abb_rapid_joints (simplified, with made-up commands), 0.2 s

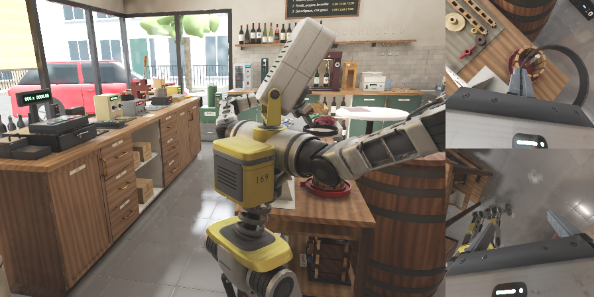R joints 18 121 -4 102 123 -99 9, 304 -451 375, 0 0 -100, 0 -100 0, 110. L joints 105 57 -88 93 -93 73 22, 571 275 329, 54 -15 -83, -27 -96 0, 3. Torso joints 424. Base. Camera -610 -674 645, 55 79 -28, 82 -58 -2
T_ROB_R: MoveAbsJ [18.2,121.3,-3.6,102.1,122.9,-98.7,8.5], v10, fine, tool0;
T_ROB_R: g_MoveTo 110.0;
T_ROB_L: MoveAbsJ [105.3,56.5,-87.7,92.5,-93.3,72.5,22.0], v10, fine, tool0;
T_ROB_L: g_MoveTo 2.7;
Set_torso [424.0];
Set_base [0.0,0.0,0.0];

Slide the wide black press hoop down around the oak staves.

T_ROB_R: MoveAbsJ [18.8,121.1,-4.1,102.2,122.7,-98.9,8.4], v80, fine, tool0;
T_ROB_L: MoveAbsJ [105.3,56.6,-87.6,92.6,-93.1,72.5,22.1], v60, fine, tool0;
T_ROB_L: g_MoveTo 0.0;
Set_base [4.7,0.1,1.1];
